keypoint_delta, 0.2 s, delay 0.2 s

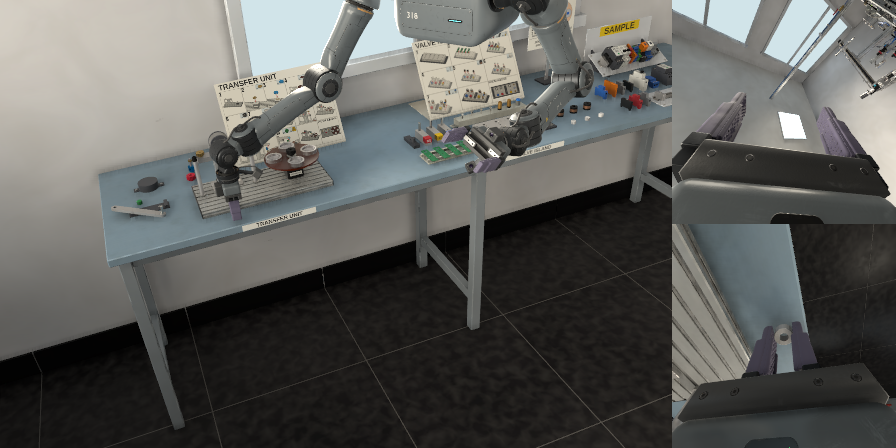R -400 1024 1670, -1 100 2, 28 2 -96, 23. L 228 672 1287, -67 -28 -69, 57 40 -71, 94. Base. Camera 1871, -5 55 84, 100 9 0

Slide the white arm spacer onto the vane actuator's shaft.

R510472528491493513485499560 L500500500 B500500500
